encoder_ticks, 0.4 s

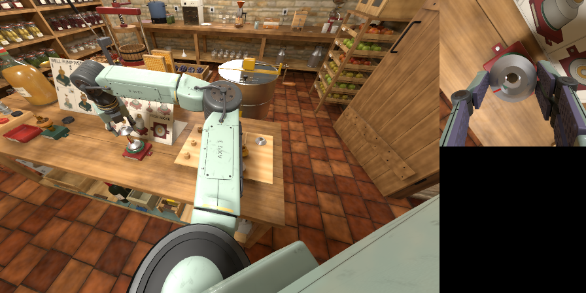R joints 33 105 -84 94 -87 81 43, 808 164 152, 30 11 -95, 32 -95 0, 56. Torso joints 589. Base. Head -22 48. Camera 229 -30 557, 62 -25 -74, -38 -93 0
2427,3242,1094,3112,1057,2974,2541,56,589,0,0,2048,1795,2595

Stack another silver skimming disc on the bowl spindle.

2428,3223,1072,3127,1035,2952,2551,50,589,0,0,2048,1796,2595
